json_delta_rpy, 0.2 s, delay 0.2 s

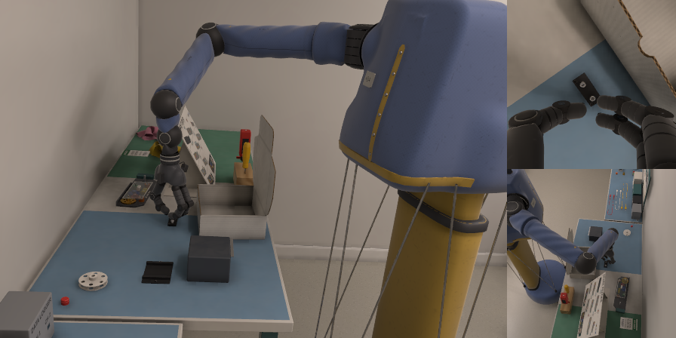R 673 -265 36, -3 2 -100, -66 75 3, 14, tips 0 -19 159, 15 18 160, -15 18 160. Camera 839 1090 666, -29 -90 -32, -96 28 8

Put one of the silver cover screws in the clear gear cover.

{"arm": {"position": {"x": -0.6, "y": -0.2, "z": -7.6}, "grip": 0.10}}
